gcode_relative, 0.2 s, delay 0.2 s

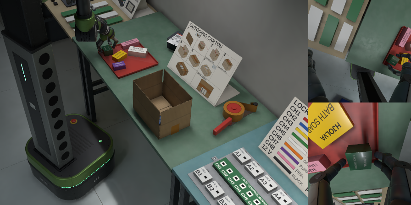R 386 -9 44, 8 19 -98, -90 43 0, 66, tips 0 -41 145, 12 42 147, -12 42 147. L 442 244 197, 21 -13 -97, 1 -99 14, 126, tips 0 103 127, 12 -102 129, -12 -103 129. Base. Camera -947 -1543 1513, 55 47 -69, 66 -75 1

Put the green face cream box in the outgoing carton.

T1 G91 G1 X0.0 Y0.0 Z0.0 A0.0 B0.0 C0.0 S51.3
T1 M100 (thumb) 0.0 3.0 0.0
T1 M100 (index) 0.0 -3.1 0.0
T1 M100 (middle) 0.0 -2.9 0.0
